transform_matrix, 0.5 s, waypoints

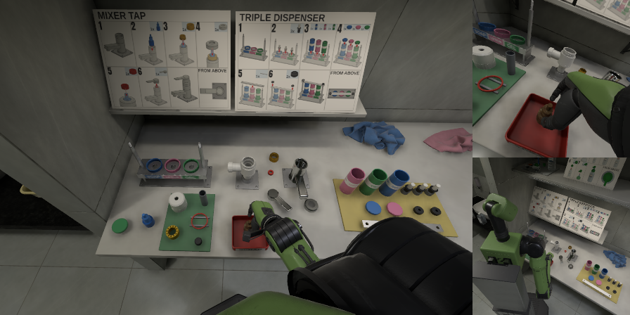R 351 -192 64, 11 24 -97, 90 -43 0, 26, tips 16 18 124, 15 75 126, 7 43 74, -10 40 66. Base. Head -25 53. Camera 117 -31 787, 55 -25 -80, -42 -91 0
matrix: 0.414 0.904 0.107 0.351 0.872 -0.427 0.238 -0.192 0.261 -0.005 -0.965 0.064; gripper: 0.026; thumb: 0.016 0.018 0.124; index: 0.015 0.075 0.126; middle: 0.007 0.043 0.074; ring: -0.010 0.040 0.066
base: 0.000 0.000 0.000
head: -0.436 0.924

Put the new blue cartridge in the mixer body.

matrix: 0.390 0.913 0.121 0.395 0.882 -0.408 0.237 -0.173 0.266 0.014 -0.964 0.121; middle: 0.007 0.043 0.073
